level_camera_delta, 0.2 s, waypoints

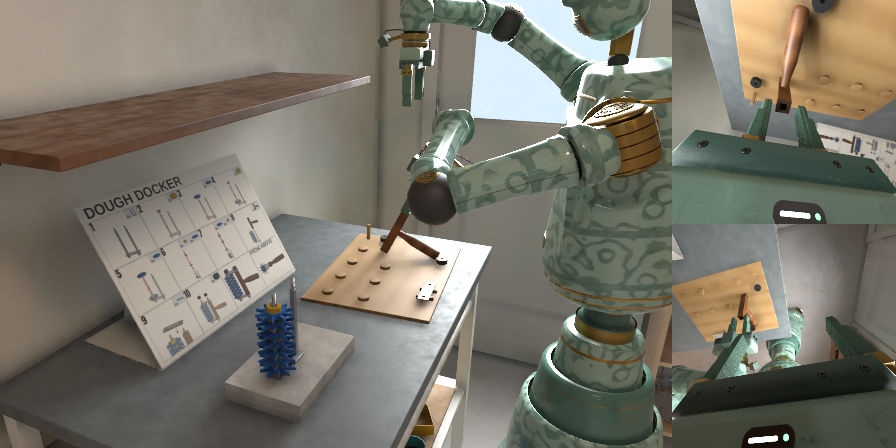R 188 191 1360, 0 100 0, 36 0 93, 110. L 167 416 1198, -40 90 15, -37 -1 -93, 33. Base. Camera 552, 0 36 93, 100 1 0

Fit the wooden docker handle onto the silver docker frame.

R500500500 L493517503500499500500
